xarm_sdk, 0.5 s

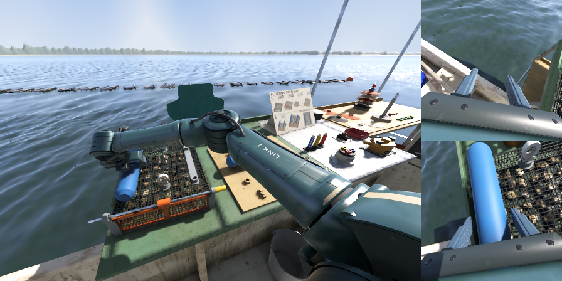R 624 37 120, 59 -10 -80, -18 -98 0, 75. L 513 404 197, 72 18 -67, 24 -97 0, 56. Base. Head -27 32. Camera 109 -41 487, 76 -39 -52, -46 -89 0
right.set_servo_cartesian([623.8, 37.0, 120.0, -179.7, -36.8, -10.5])
right.set_gripper_position(576)
left.set_servo_cartesian([513.3, 403.7, 196.7, -179.9, -47.8, 13.9])
left.set_gripper_position(430)
base.move(0.0, 0.0, 0.0)
head.move(-27.4, 31.6)

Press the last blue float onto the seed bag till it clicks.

right.set_servo_cartesian([617.7, -2.2, 177.6, -179.8, -36.9, -16.2])
right.set_gripper_position(600)
left.set_servo_cartesian([513.4, 403.6, 196.6, -179.9, -47.8, 13.9])
base.move(-0.2, -0.1, 0.0)
head.move(-27.3, 31.6)
